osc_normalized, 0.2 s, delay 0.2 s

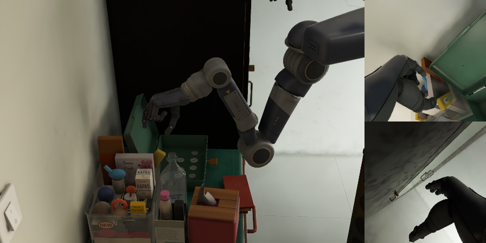R 458 77 428, 0 0 -100, 100 0 0, 96, tips 15 -12 123, 21 106 124, 4 106 125, -13 107 122, -28 104 102. L 147 649 236, -9 39 -92, -41 -85 -32, 34, tips 15 -13 124, 15 -80 125, 7 -44 74, -9 -40 66, -21 -39 59. Camera -1004 970 984, 81 -28 -52, -35 -94 -4

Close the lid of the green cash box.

[0.000, 0.000, 0.000, 0.000, 0.000, 0.000, -1.00, 0.000, 0.000, 0.000, 0.000, 0.000, 0.000, 0.000, 0.000, 0.000, 0.000, 0.000, 0.000, 0.000, 0.000, 0.000, 0.254, 0.071, 0.065, -0.066, -0.095, -0.033, 0.31, 0.000, 0.000, 0.000, 0.000, 0.000, 0.000, 0.000, 0.000, 0.000, 0.000, 0.000, 0.000, 0.000, 0.000, 0.000]
